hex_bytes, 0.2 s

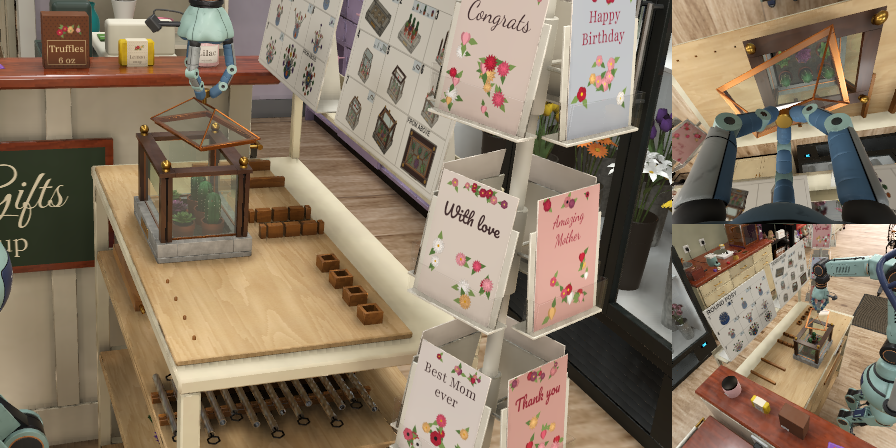R -198 452 1688, 1 100 0, 36 0 93, 14, tips 0 -15 146, 14 8 146, -12 7 146. Base. Camera 1617, 3 38 93, 100 -7 0

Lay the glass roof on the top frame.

91F8FD83D8048089C6FF0800800800800800800800800800800800800
